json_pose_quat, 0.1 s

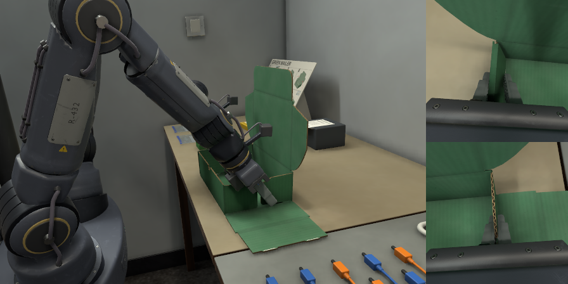R 514 -131 819, 55 0 -84, -1 -100 0, 3. L 519 107 843, 50 -1 -86, 0 -100 1, 24. Base. Camera 234 -766 1173, 23 93 -29, 96 -26 -8
{"right": {"position": [0.514, -0.131, 0.819], "rotation": [0.001, 0.958, -0.005, 0.285], "gripper": 0.003}, "left": {"position": [0.519, 0.107, 0.843], "rotation": [0.005, 0.965, -0.001, 0.262], "gripper": 0.024}, "base": [0.000, 0.000, 0.000]}

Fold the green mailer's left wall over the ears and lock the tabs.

{"right": {"position": [0.515, -0.132, 0.814], "rotation": [0.001, 0.956, -0.005, 0.294], "gripper": 0.000}, "left": {"position": [0.520, 0.111, 0.845], "rotation": [0.003, 0.965, 0.001, 0.262], "gripper": 0.000}}
